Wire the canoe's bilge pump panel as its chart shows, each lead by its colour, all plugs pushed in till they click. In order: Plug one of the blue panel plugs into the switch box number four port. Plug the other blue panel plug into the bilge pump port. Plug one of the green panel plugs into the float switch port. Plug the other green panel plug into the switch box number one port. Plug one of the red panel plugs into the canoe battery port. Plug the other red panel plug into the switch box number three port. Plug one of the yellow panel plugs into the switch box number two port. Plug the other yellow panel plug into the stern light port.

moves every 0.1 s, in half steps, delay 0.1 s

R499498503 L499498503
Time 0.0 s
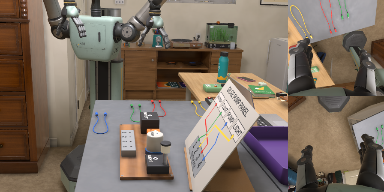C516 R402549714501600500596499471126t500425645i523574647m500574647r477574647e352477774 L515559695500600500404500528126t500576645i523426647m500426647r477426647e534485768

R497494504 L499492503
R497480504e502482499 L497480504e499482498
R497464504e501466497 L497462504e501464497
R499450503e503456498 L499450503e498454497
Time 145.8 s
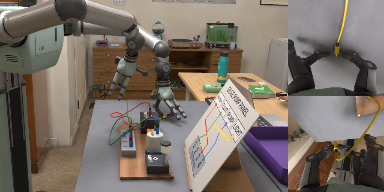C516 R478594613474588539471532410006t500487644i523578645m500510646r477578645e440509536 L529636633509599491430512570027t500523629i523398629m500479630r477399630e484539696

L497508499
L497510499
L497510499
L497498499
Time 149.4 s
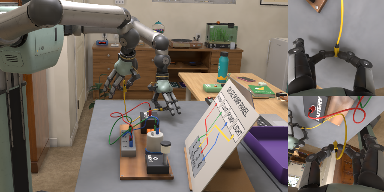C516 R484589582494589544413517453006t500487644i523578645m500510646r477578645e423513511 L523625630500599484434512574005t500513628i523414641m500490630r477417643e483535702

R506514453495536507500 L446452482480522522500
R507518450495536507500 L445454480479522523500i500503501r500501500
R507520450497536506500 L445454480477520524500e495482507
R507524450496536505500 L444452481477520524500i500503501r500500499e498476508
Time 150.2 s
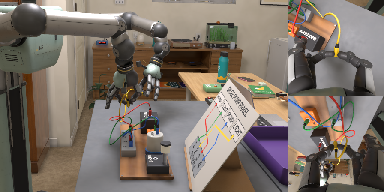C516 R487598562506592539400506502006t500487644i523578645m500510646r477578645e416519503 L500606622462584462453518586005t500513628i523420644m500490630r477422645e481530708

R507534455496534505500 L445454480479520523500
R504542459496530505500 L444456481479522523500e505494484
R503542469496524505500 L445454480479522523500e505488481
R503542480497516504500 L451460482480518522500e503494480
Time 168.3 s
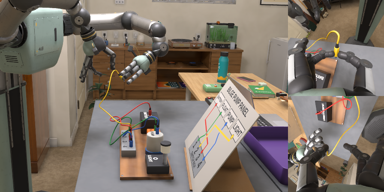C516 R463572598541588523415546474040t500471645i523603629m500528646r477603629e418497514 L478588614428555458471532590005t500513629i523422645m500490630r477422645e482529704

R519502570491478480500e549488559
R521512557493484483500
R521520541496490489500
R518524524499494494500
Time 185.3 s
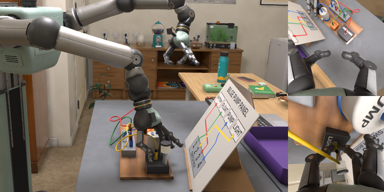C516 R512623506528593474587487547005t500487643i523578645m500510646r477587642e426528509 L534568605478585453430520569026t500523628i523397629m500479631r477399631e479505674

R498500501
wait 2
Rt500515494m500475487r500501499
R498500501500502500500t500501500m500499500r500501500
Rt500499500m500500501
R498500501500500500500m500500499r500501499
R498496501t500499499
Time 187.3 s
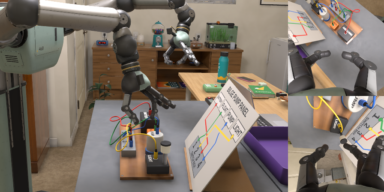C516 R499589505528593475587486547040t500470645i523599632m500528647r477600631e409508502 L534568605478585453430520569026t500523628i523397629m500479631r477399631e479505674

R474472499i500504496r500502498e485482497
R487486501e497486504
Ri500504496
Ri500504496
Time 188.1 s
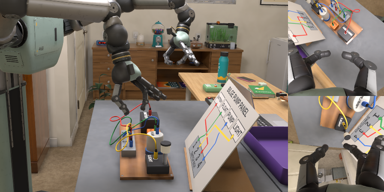C516 R495584504528593475588487546040t500470645i523600632m500528647r477600632e406505501 L534568605478585453430520569026t500523628i523397629m500479631r477399631e479505674

hold
hold
hold
hold
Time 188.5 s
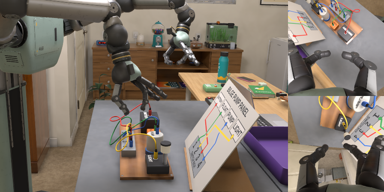C516 R495584504528593475588487546040t500470645i523600632m500528647r477602629e406505501 L534568605478585453430520569026t500523628i523397629m500479631r477399631e479505674

hold
hold
hold
hold
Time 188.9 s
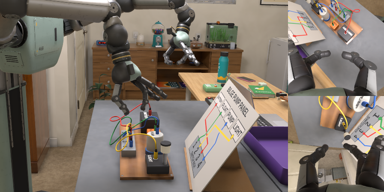C516 R495584504528593475588487546040t500470645i523600632m500528647r477602629e406505501 L534568605478585453430520569026t500523628i523397629m500479631r477399631e479505674

hold
hold
hold
hold
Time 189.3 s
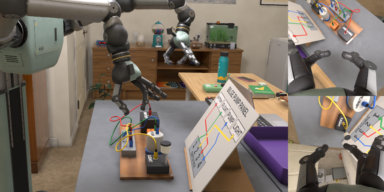C516 R495584504528593475588487546040t500470645i523600632m500528647r477602629e406505501 L534568605478585453430520569026t500523628i523397629m500479631r477399631e479505674

done
